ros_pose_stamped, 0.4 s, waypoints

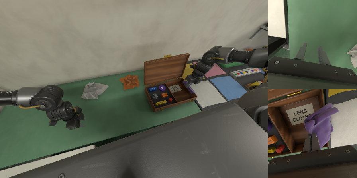R 404 -571 120, 0 0 -100, -1 -100 0, 3. L 358 251 112, 0 -1 -100, 99 -10 0, 36. Base. Camera 119 -21 709, 54 -17 -83, -29 -96 0
right_pose: {position: {x: 0.4041, y: -0.5708, z: 0.1205}, orientation: {x: 1.000, y: -0.007, z: 0.000, w: 0.001}}
right_gripper: {position: 0.0029}
left_pose: {position: {x: 0.3578, y: 0.2512, z: 0.1116}, orientation: {x: 0.742, y: 0.671, z: -0.002, w: 0.002}}
left_gripper: {position: 0.0360}
base: {forward: 0.0000, left: 0.0000, turn_left: 0.000}

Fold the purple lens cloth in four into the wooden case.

right_pose: {position: {x: 0.4041, y: -0.5406, z: 0.0883}, orientation: {x: 1.000, y: -0.006, z: 0.001, w: 0.000}}
right_gripper: {position: 0.0045}
